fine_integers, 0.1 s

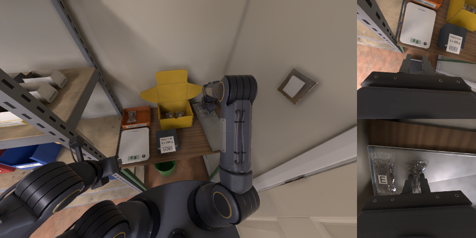R 578 -334 899, 12 -19 -98, -98 -20 -8, 16. L 241 189 1082, 48 -6 -87, 10 -99 12, 28. Base. Head -11 50. Camera 47 -14 1525, 62 -12 -77, -19 -98 0
57786,-33395,89882,23607,-19370,3222,1629,24134,18902,108199,29444,1979,7549,2766,0,0,0,-1932,8796

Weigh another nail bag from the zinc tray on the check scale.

56539,-32592,92258,24480,-18371,3409,1400,24168,18888,108193,29440,1977,7568,2766,-2,0,1,-1930,8796
